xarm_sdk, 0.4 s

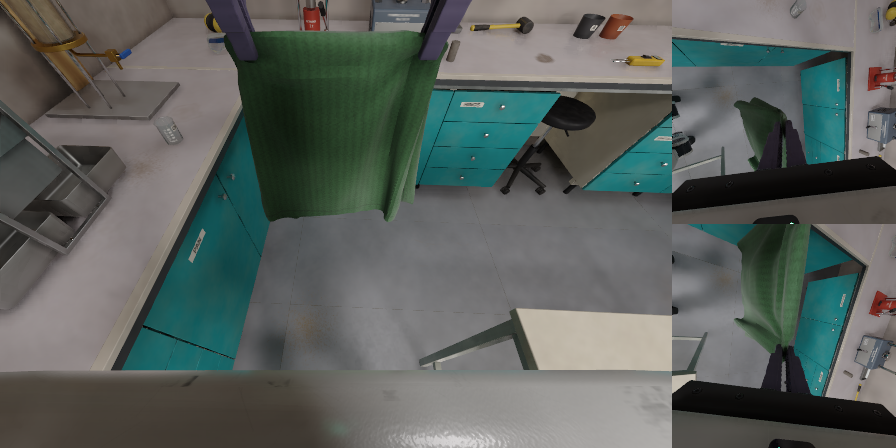R 494 -117 1231, 48 0 -88, 88 0 48, 7. L 493 110 1231, 48 0 -88, 88 0 48, 7. Base. Head 0 55. Camera 140 0 1345, 58 0 -82, 0 -100 0
right.set_servo_cartesian([493.6, -116.9, 1230.9, 151.6, -0.1, 90.1])
right.set_gripper_position(49)
left.set_servo_cartesian([493.2, 110.2, 1230.9, 151.5, 0.0, 90.2])
left.set_gripper_position(48)
base.move(0.0, 0.0, 0.0)
head.move(-0.1, 54.9)

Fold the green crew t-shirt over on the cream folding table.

right.set_servo_cartesian([496.1, -116.7, 1229.8, 151.8, -0.1, 90.1])
right.set_gripper_position(47)
left.set_servo_cartesian([495.8, 110.6, 1229.2, 151.7, 0.1, 90.5])
left.set_gripper_position(42)
base.move(77.6, 0.0, 0.1)
